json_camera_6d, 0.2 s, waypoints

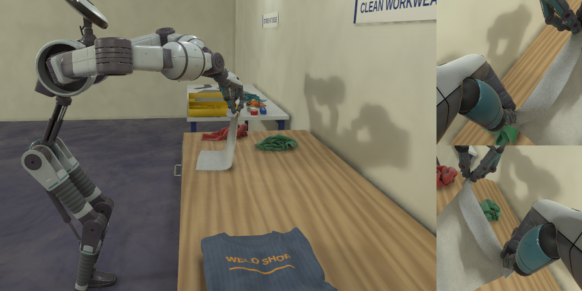R 74 -165 1682, 17 93 32, 69 -34 63, 0, tips 19 47 153, 30 56 152, 6 63 154. L 66 -233 1899, 18 94 29, -90 4 43, 0, tips 18 -44 154, 25 -64 155, 5 -63 153. Base. Camera 1417, 0 -96 -29
{"right": {"position": [0.074, -0.165, 1.682], "rotation": [-0.699, -0.117, 0.705, 0.695, -0.344, 0.632], "gripper": 0.000, "thumb": [0.019, 0.047, 0.153], "index": [0.030, 0.056, 0.152], "middle": [0.006, 0.063, 0.154]}, "left": {"position": [0.066, -0.233, 1.899], "rotation": [-0.397, 0.339, -0.853, -0.900, 0.042, 0.435], "gripper": 0.000, "thumb": [0.018, -0.044, 0.154], "index": [0.025, -0.064, 0.155], "middle": [0.005, -0.063, 0.153]}, "base": [0.000, 0.000, 0.000]}

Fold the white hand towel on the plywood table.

{"right": {"position": [0.108, -0.138, 1.692], "rotation": [-0.699, -0.116, 0.706, 0.694, -0.346, 0.631], "gripper": 0.001, "thumb": [0.024, 0.075, 0.143], "index": [0.029, 0.044, 0.146], "middle": [0.007, 0.056, 0.150]}, "left": {"position": [0.100, -0.204, 1.909], "rotation": [-0.395, 0.345, -0.852, -0.896, 0.060, 0.440], "gripper": 0.000, "thumb": [0.025, -0.074, 0.142], "index": [0.029, -0.044, 0.146], "middle": [0.006, -0.057, 0.150]}, "base": [0.000, 0.000, 0.000]}
